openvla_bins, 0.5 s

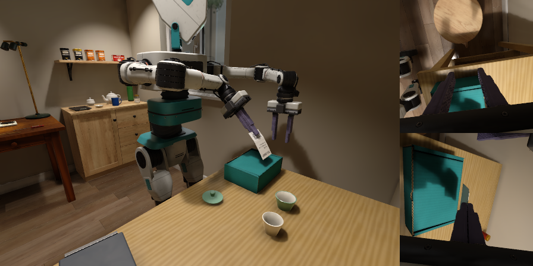R 218 0 753, 52 82 -24, 51 -52 -69, 0. L 364 25 852, 2 96 29, 72 19 -67, 48. Base. Camera 426, 0 -95 -32

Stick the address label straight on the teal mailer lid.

125 149 137 128 128 128 0 128 128 128 128 128 128 53 128 128 128
